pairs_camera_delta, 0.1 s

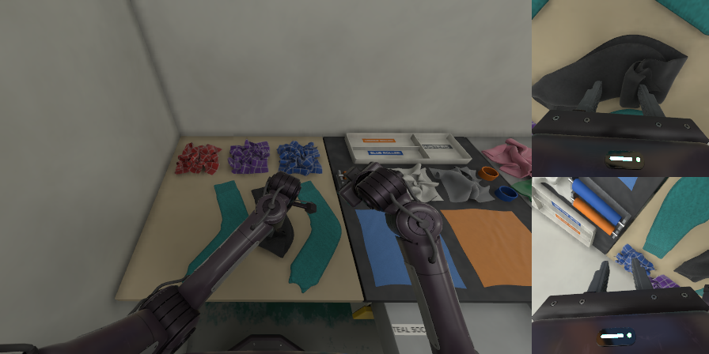R 242 12 626, 12 -5 99, -73 68 13, 36. L 20 152 713, -13 61 78, -27 74 -62, 58. Base. Head 0 49. Camera 1466, 0 -66 -75

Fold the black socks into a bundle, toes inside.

R: position x=+0 y=+0 z=+0 | L: position x=+3 y=-10 z=+9 rotation rx=+1.4 ry=+0.3 rz=-0.3 grip=-1 | base forward=+0 left=+0 turn_left=+0.0
